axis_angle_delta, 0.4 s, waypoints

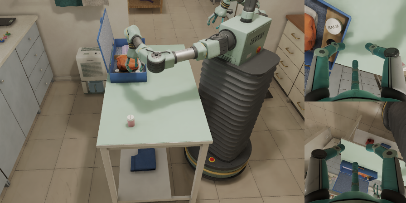R 379 -224 1080, 34 13 -93, -56 82 -9, 60, tips 0 -38 147, 33 19 147, -33 19 147. L 436 492 985, -5 -1 -100, -96 -27 5, 57, tips 0 37 146, 32 -18 147, -32 -18 147. Base. Camera -601 1302 1855, 55 -51 -66, -68 -73 -1

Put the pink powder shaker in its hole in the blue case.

right position: 0.0 0.0 0.0; gripper: 6.0; thumb: 0.0 0.0 0.0; index: 0.0 0.0 0.0; middle: 0.0 0.0 0.0
left position: -5.9 5.4 0.0; rotation: 0.02 -0.72 0.69 1.9; gripper: 5.8; thumb: 0.0 0.0 0.0; index: 0.0 0.0 0.0; middle: 0.0 0.0 0.0
base: 0.0 0.0 0.0
